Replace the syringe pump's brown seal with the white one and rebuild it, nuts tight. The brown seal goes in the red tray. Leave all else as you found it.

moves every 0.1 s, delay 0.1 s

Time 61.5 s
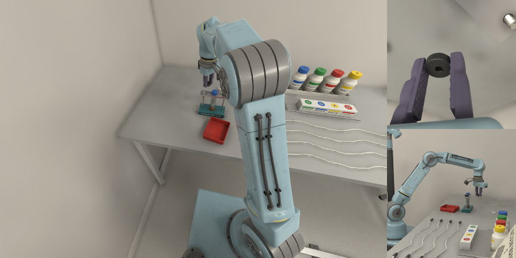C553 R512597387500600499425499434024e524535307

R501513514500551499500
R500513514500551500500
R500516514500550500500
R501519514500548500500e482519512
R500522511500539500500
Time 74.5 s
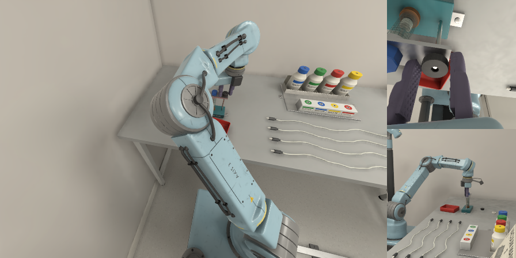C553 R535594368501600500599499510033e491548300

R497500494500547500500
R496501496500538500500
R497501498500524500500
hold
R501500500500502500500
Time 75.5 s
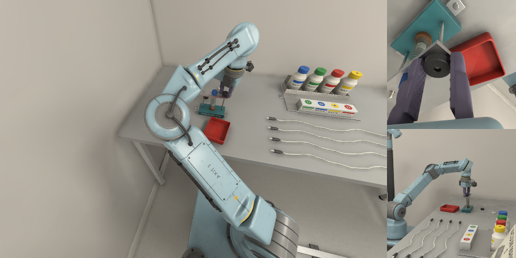C553 R533594366501600500576500436027e483561305

hold
R501500501500493500500
R502500502500481500500
R502500503500466499500
R502500505500453499500
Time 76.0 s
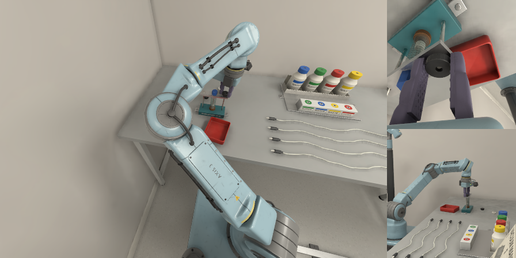C553 R533594366500600500584500446025e484559304

R501500506499445500500
R500500506499443500500
R499500506500444500500
R498500505500444500500
R497500504500443500500
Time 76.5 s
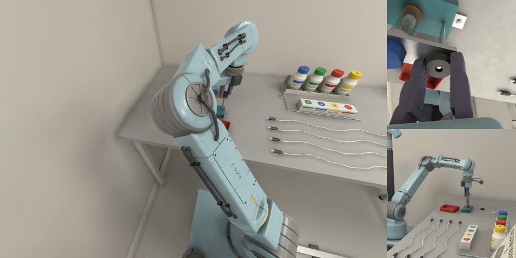C553 R534594369501600500595499531025e495543297

R496500504500444500500
R496500503500444500500e525483494
R495500502500444500500e524485495
R495500500500444500500e524486495
R495500499500443500500e523487495
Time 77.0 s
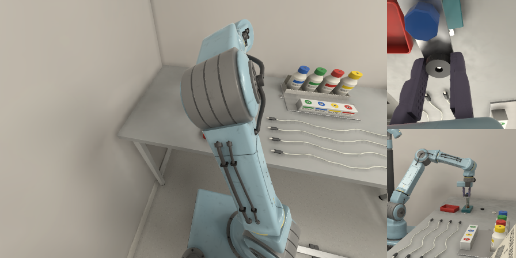C553 R531594371500600500507499600025e510532293

R496500498500444500500e522489496
R496500497500444500500e520491496
R497500496500443500500
R498500495500443500500
R499500495500443499500
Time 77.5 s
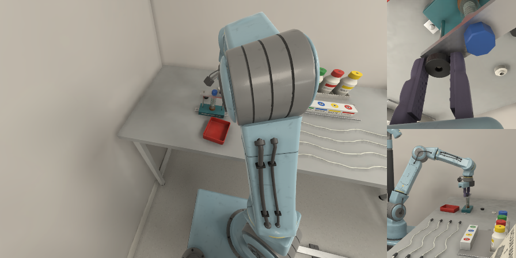C553 R528594370499600500416500554024e522526290

R500500494500444499500
R501500494500445500500
R502500495500445500500
R504500495500446500500e509497497
R504500496500447500500
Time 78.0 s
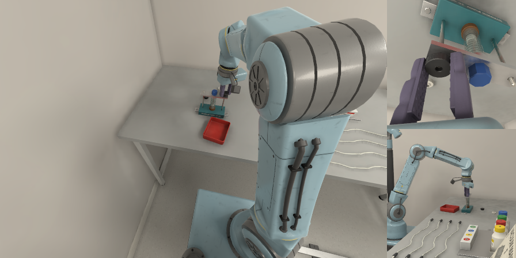C553 R528594367500600499412500453024e531523288

R505500497500448500500
R506500498500449500500
R506500499500448500500
R506500500500448500500
R506500501500449500500
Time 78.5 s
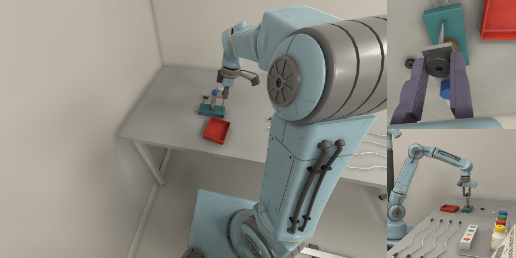C553 R531594365500600499490499400024e536521287

R506500502500450500500
R505500503500451500500
R504500503500456500500
R503500503500465500500e501501502
R502500502500478500500
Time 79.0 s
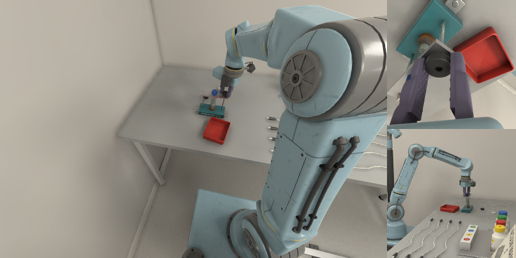C553 R533594366501600499574499432024e540521287

R501500501500491500500
hold
hold
R501500500500500500510
R501500500500500500506
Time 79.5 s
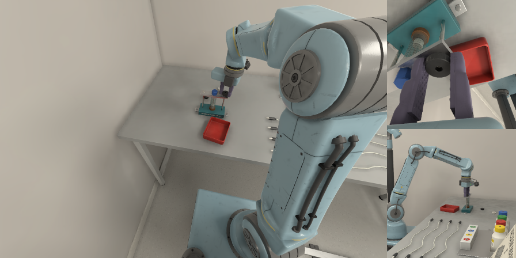C553 R534594366501600499586499449024e540521288

hold
hold
R500500500500501500503
R501500499500505500500
R501500497500512500500
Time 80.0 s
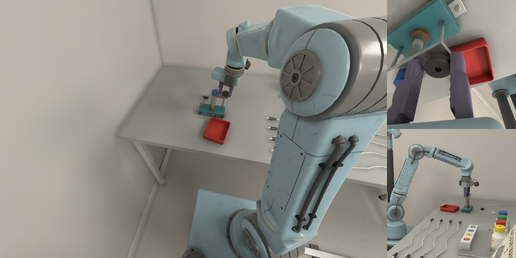C553 R534594366501600499586499449031e540521288

R499500496500524500500
R497500496500535500500
R495500496500543500500
R494500497500548500500
R493500498500549500500
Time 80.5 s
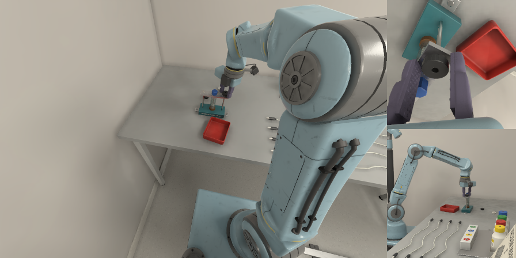C553 R533594364500600499549499413034e539521286

R493500499500550500500
R493500500500550500500e488501500
R494501502500550500500
R493500504500550500500
R495500505500551500500
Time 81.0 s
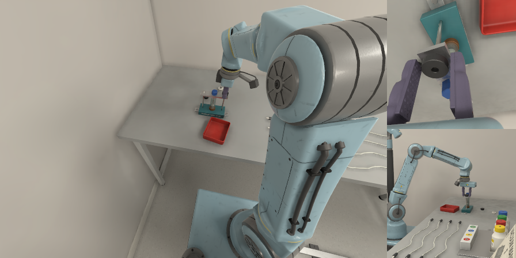C553 R529594364500600499458499409034e534521286

R495500505500553500500
R496500506499554500500
R498500507499555500500e483506506
R499501508500555500500
R500500508500555500500
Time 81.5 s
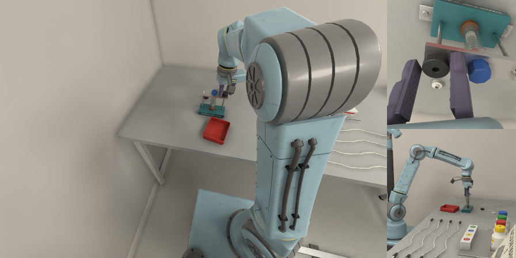C553 R527594367499600499403499477034e528524288

R503500507500554500500
R504500507500555500500e482508506
R505500506500556500500e480510506
R506501505500555500500e481510506
R507500503500555500500e481510506
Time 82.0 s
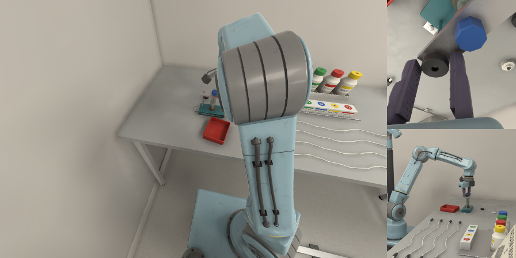C553 R528594371500600500431500572034e519528291

R507500501500555500500e480511506
R507500500500555500500e479512506
R508500498500555500500e477514506
R507500497500554500500e476516506
R506501495500554500500e475518507
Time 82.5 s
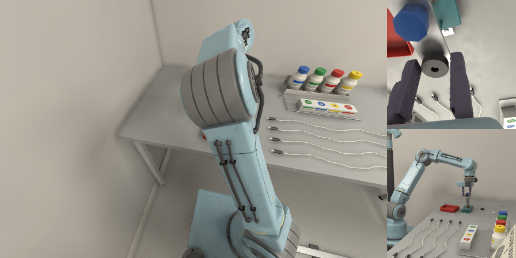C553 R532594372501600500538499593034e507534294

R505501494500555500500e474520508
R504500493500555500500e474523509
R503500493500555500500
R501500493500555500500
R499500493500555500500
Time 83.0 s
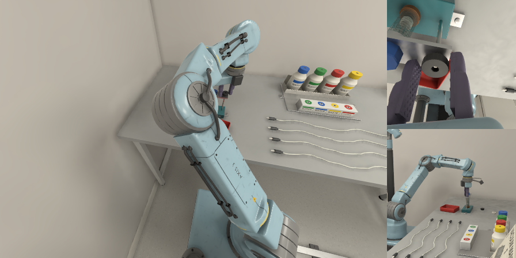C553 R535593369501600500597499525034e493546299

R497501494500550500500
R497501496500540500500
R498500498500527500500
R499500499500512500500
hold
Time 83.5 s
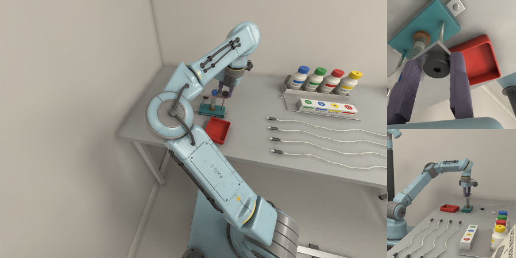C553 R533593366501600500578499437034e484559304

hold
hold
R499500500500500500483
hold
R499500501
R500500501500498500500
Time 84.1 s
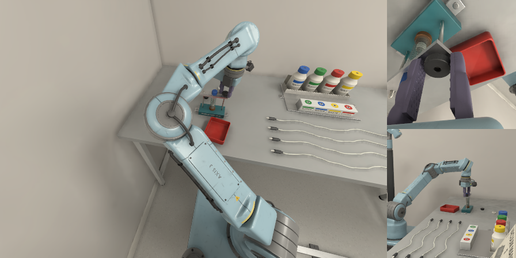C553 R533594366501600500576499435026e483559304

R501500501500488500500
R501500502500475500500
R502500504500460500500
R502500505500449500500
R501500506500445500500
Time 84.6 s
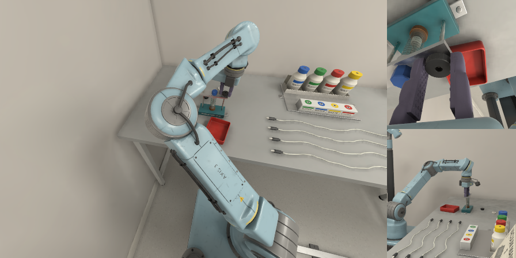C553 R534594367501600500594499467025e487553302

R499500506500443500500
R498500505500443500500
R497500505499443500500
R496500504499443500500
R495500503500443500500
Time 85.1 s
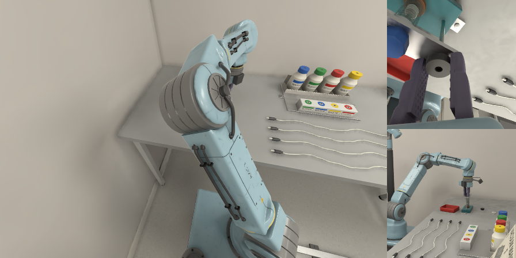C553 R533594370500600500582499558025e501538295

R495500502500444500500e523485494
R495500501500444500500e522487495
R494500499500444500500e522488495
R495500498500443500500e522489495
R495500497500443500500e520490495
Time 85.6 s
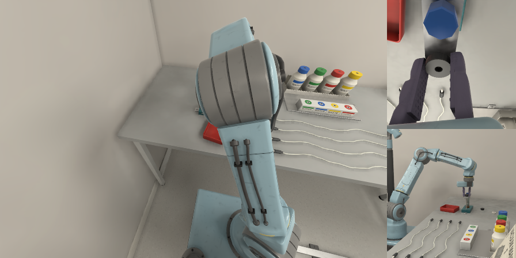C553 R530594371500600500478500597025e515529292

R496500496500444500500
R497500495500443500500
R498500495500444500500
R499500494500445500500
R500500494500446500500
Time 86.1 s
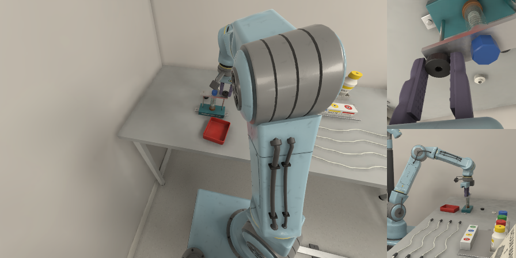C553 R528594369500600500407500536025e525525289

R501500494500445500500
R503500495500446500500e510497496
R504500496500447500500e508497497
R504500496500448500500
R505500497500449500500
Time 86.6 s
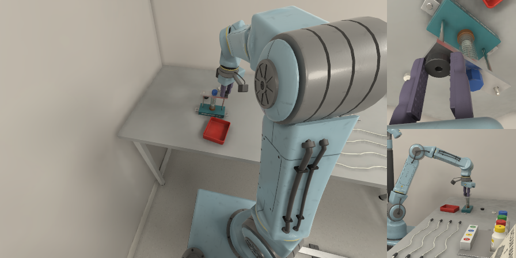C553 R529594366500600499427499431025e532522287

R505500498500448500500
R506500499500448500500
R505500500500450500500
R505500501500451500500
R505500502500451500500
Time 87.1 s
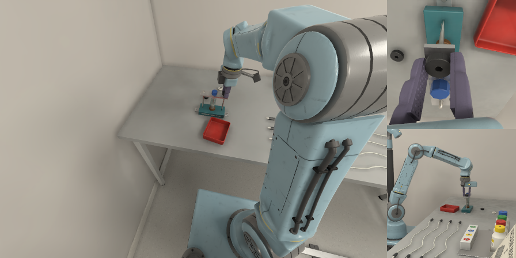C553 R531594365500600499506499400025e538521287

R504500503500451500500
R503500503500457500500e502501502
R502500503500467500500
R501500502500481500500
R500500501500493500500
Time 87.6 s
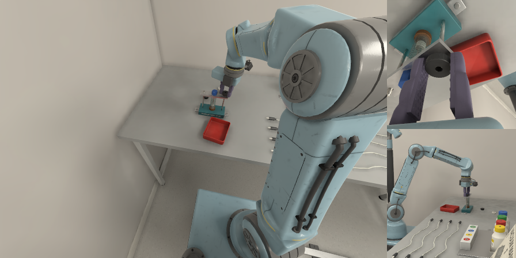C553 R533594366501600499582499443025e540521288

R500500500
hold
R500500500500500500510
R500500500500500500505
hold
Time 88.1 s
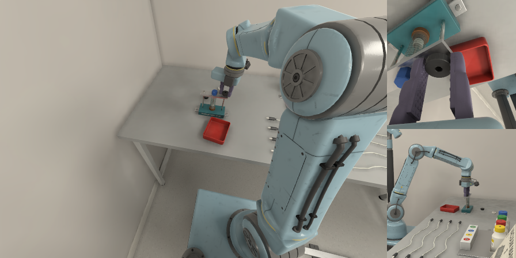C553 R534594366501600499586499449028e541521288

hold
R500500500500501500503
R500500499500504500500
R501500497500509500500
R501500496500520500500
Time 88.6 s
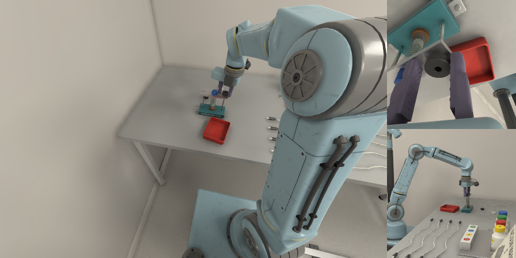C553 R534594366501600499585499447033e541521288

R499500496500531500500
R496500497500541500500
R494500497500547500500
R493501498500550500500
R493501499500550500500
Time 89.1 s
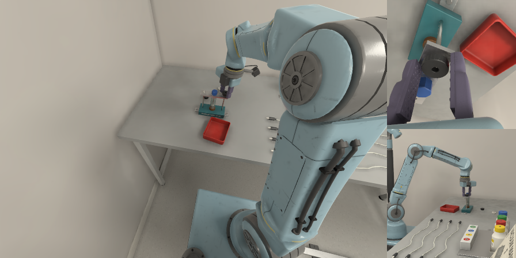C553 R532594364500600499538499407033e539521286

R493500500500550500500e489501499
R493500501500550500500
R493500502500550500500
R495500504500551500500
R495500505500553500500
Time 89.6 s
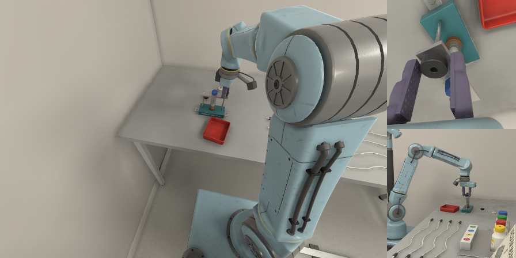C553 R529594364500600499455499411033e534521286

R496500507500554500500
R497500507499554500500e484506506
R499500507499555500500e482507506
R500500508500555500500e483507506
R503500508500555500500
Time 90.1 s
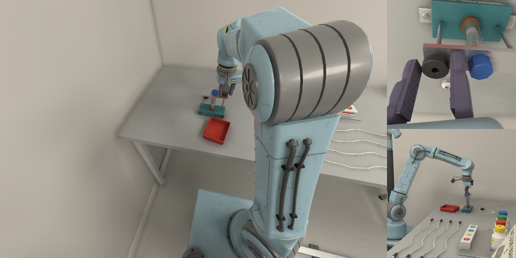C553 R527594368500600499400500501033e527524288

R503500507500555500500
R504501506500554500500
R506500504500555500500
R507500503500555500500e480509506
R507500502500555500500e478511506
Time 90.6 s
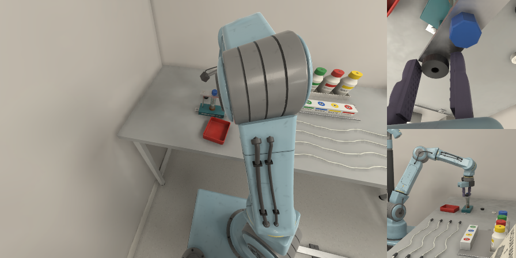C553 R528594371500600500442500581033e519528291

R507501501500555500500e478512506
R508500499500555500500e478513506
R507500497500555500500e477514505
R506500496500554500500e476516506
R506501495500555500500
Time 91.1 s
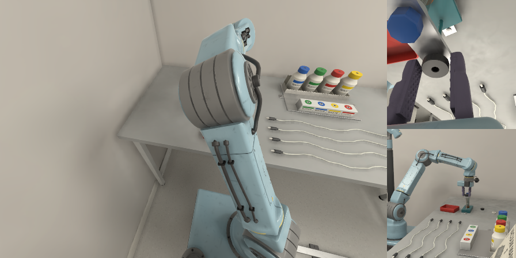C553 R533593371501600500550500586033e506534294

R504501494500555500500
R503500493500554500500
R501500492500555500500
R500501492500555500500
R498500493500553500500
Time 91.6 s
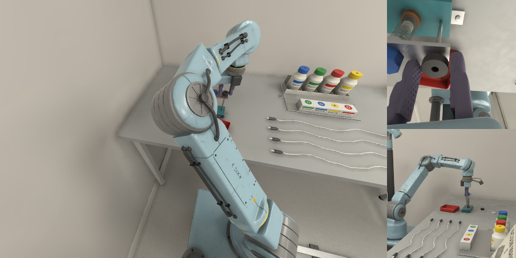C553 R535593368501600500600499500033e493546298

R497500496500543500500
R497500497500531500500
R498501499500517500500
hold
R500500500
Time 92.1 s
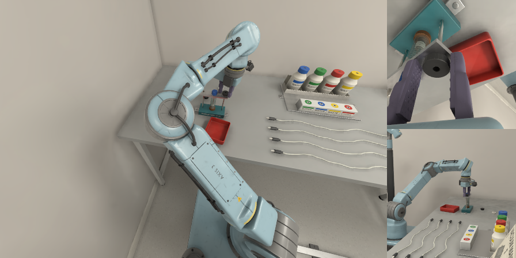C553 R533593366501600500577500437033e484557303

hold
R500500500500499500483
R500500501
R500499501500500500500
hold
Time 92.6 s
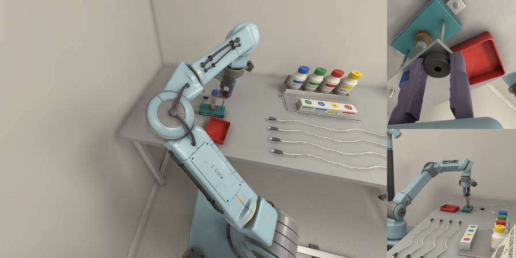C553 R533594366500600500577500436026e484557303

R501499501500497500500
R501499501500487500500
R502499503500474500500
R502499504500459500500
R502499505500449500500
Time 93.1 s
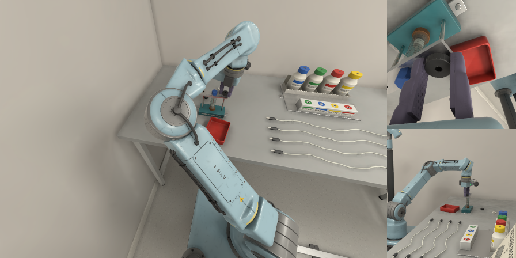C553 R533594366500600500588500452025e486554302

R501499506500444500500
R500499506500443500500
R498499506500444500500
R497499505500443500500e527479492
R496499504500443500500e526481493
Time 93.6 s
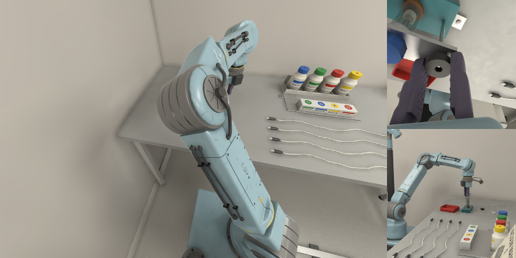C553 R533594369501600500586500550025e500539295

R495499503500443500500e526482494
R495499502500443500500e526484495
R494499501500444500500e524487495
R494499499500444500500e522489495
R494499498500443500500e521490495
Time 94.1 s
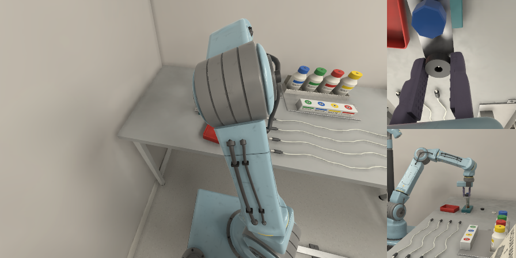C553 R531594371500600500496500600025e514530292

R495499497500443500500e520491495
R496499496500443500500e518492495
R497499495500443500500
R498499494500444500500
R499499494500445500500
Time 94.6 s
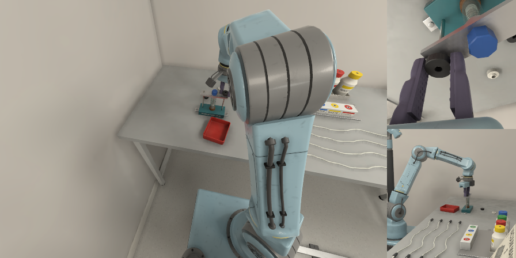C553 R528594369500600500410500544025e524525290

R500499494500446500500
R502499494500446500500
R503498494500446500500
R504498495500447500500e508497496
R505498496500448500500
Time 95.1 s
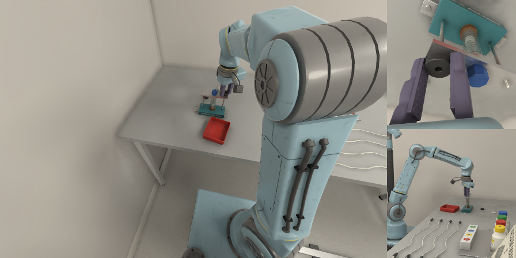C553 R528594366500600499416500446025e532522287

R505497497500448499500
R506497498500449499500
R506497499500449500500
R506496500500450500500
R506496501500450500500
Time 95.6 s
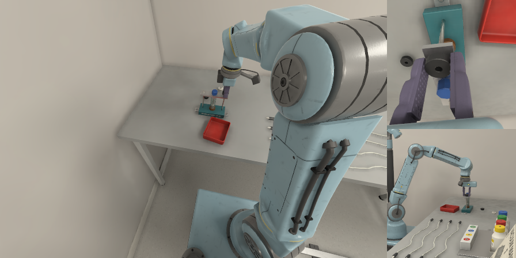C553 R531594365500600499498499400025e537521286

R505496502500451500500
R505495503501452500500
R504495503501459500500
R503495503500468500500
R501500502499481500500
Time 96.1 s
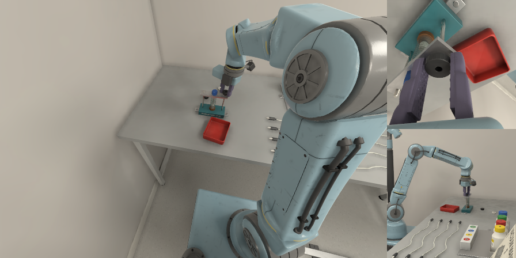C553 R533592366501600500576499435025e541521287

hold
hold
hold
hold
R501489501500504500500
R502479503500510500500
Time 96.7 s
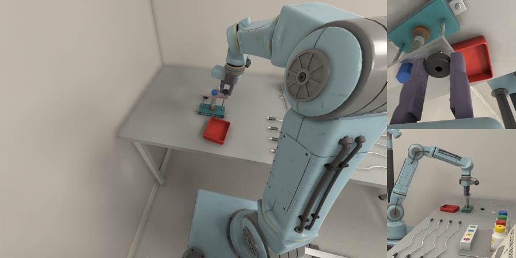C553 R534592366501600499586499449025e542521288

R504484508500525500500e494502504
R505496514500541500500
R506507517500548500500
R508512517500550500500
R507515517500551500500
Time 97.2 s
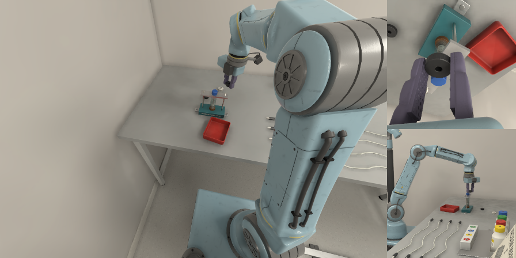C553 R536587372500600499546499411025e539523291

R507516517500551500500
R508516517500551500500e486511518
R507516517500550500500
R506520516500549499500
R507525515500544499500
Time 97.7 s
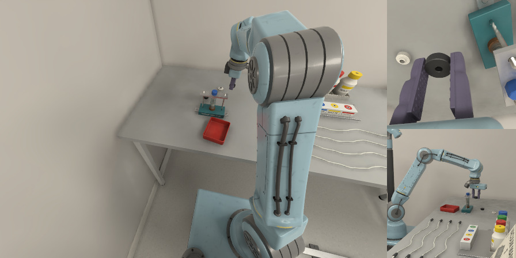C553 R540596381500600499453499412025e533529302

R504526511501533500500
R503525507501522500500
R502523504500514500500
R501523503500509500500
R501523502500506500500e493508508
